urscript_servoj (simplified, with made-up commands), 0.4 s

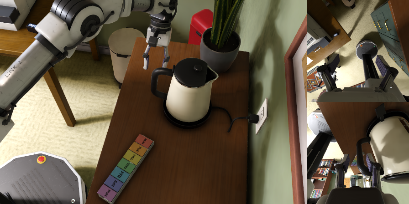R joints 116 -3 53 -10 -85 -29, 639 -262 1034, -36 -22 -90, 57 -82 -3, 48. L joints 156 0 85 0 -71 0, 564 248 1254, 0 0 -100, 0 -100 0, 96. Torso joints 705. Camera 185 -747 1821, 37 41 -83, 73 -68 0
right: servoj([2.0170, -0.0592, 0.9223, -0.1819, -1.4831, -0.5122])
right: rq_move(127)
left: servoj([2.7179, -0.0004, 1.4755, 0.0001, -1.2399, 0.0001])
left: rq_move(0)
set_torso([0.705])

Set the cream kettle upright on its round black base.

right: servoj([2.2077, -0.1282, 1.1509, -0.0389, -1.3113, -0.5093])
